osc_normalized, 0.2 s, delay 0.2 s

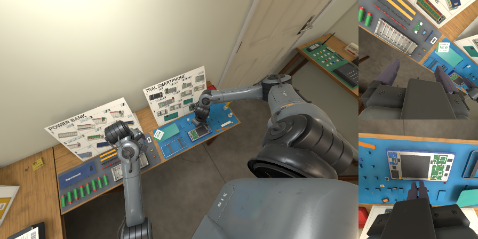R 305 -391 53, 0 0 -100, 20 98 0, 8. L 462 -30 241, 0 0 -100, 0 -100 0, 94. Base. Head -52 66. Camera 197 -47 902, 25 -32 -91, -79 -62 0

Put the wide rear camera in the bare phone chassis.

[0.008, 0.072, 0.007, 0.001, -0.001, -0.585, 0.85, 0.000, 0.000, 0.000, 0.000, 0.000, 0.000, -1.00, 0.000, 0.000, 0.000, 0.000, 0.000]
